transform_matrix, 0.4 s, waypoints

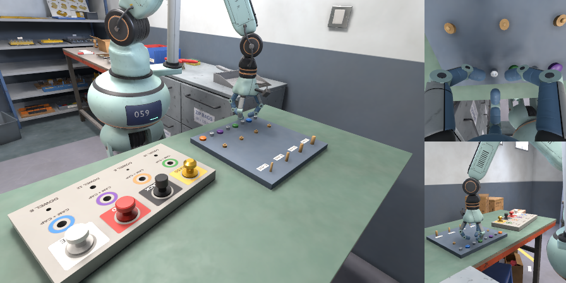R 332 274 47, 1 -1 -100, -44 -90 0, 35, tips 0 -26 132, 22 13 132, -22 13 132. Base. Camera 922 -316 383, -70 53 -47, 59 81 4
matrix: 0.899 -0.437 0.007 0.332 -0.437 -0.899 -0.006 0.274 0.009 0.002 -1.000 0.047; gripper: 0.035; thumb: 0.000 -0.026 0.132; index: 0.022 0.013 0.132; middle: -0.022 0.013 0.132
base: 0.000 0.000 0.000

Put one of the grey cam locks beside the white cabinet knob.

matrix: 0.919 -0.393 0.002 0.330 -0.393 -0.919 0.001 0.276 0.001 -0.002 -1.000 0.036; gripper: 0.036; index: 0.022 0.013 0.133; middle: -0.022 0.013 0.133
